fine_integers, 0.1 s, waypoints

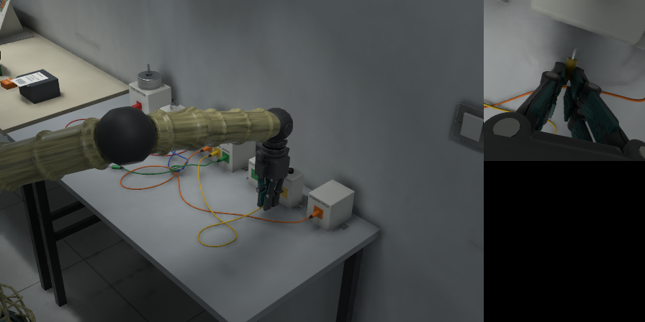R 809 -529 51, -6 -1 -100, 8 -100 1, 11. Base. Camera -80 -1534 1005, 53 67 -53, 79 -61 2
80910,-52934,5079,31278,1324,-1002,1079,0,0,0

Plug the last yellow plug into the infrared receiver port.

81067,-52915,4887,31275,1359,-941,0,15,1,8
